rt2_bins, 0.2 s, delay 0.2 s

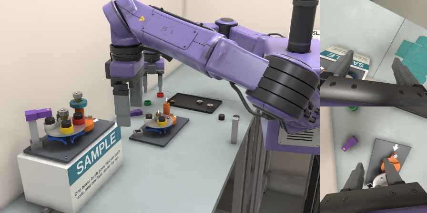R 537 -261 137, 0 0 -100, -99 -16 0, 48. L 450 351 324, 0 0 -100, 0 100 0, 94. Base. Camera 239 1045 653, 18 -90 -41, -98 -20 -1

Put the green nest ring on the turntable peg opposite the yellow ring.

0 142 93 111 128 128 108 124 128 128 128 128 128 128 0 128 128 128
